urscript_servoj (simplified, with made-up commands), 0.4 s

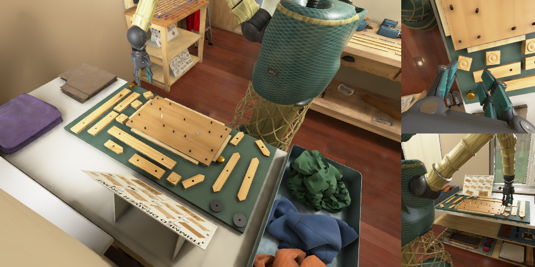R joints 153 43 -5 113 -54 -44 -58, 617 -507 141, 0 0 -100, 97 -26 0, 53. Torso joints 614. Base. Camera 1118 338 825, -50 -41 -76, -69 72 7
servoj([2.6722, 0.7517, -0.0920, 1.9655, -0.9466, -0.7680, -1.0199])
rq_move(134)
set_torso([0.614])
set_base([0.000, 0.000, 0.0000])

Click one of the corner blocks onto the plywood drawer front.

servoj([2.6420, 0.7714, -0.0972, 1.9582, -0.9758, -0.7441, -1.0678])
